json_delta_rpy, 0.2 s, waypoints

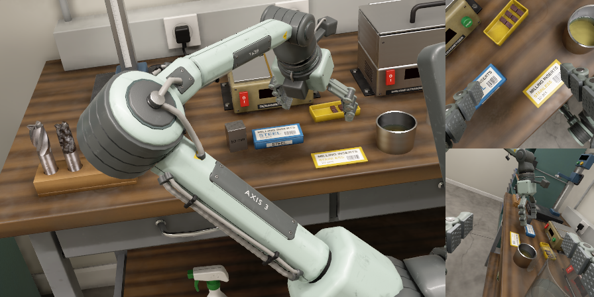R 391 -120 221, 13 99 -7, 98 -11 19, 116. L 520 192 94, 43 -26 -86, -55 -84 -2, 105. Camera -320 373 627, 82 0 -58, -8 -99 -11

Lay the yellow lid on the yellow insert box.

{"right": {"position": {"x": -0.1, "y": 0.2, "z": -0.1}}, "left": {"position": {"x": -8.7, "y": -10.5, "z": -3.0}, "rotation": {"roll": -0.7, "pitch": -0.2, "yaw": 9.0}}}
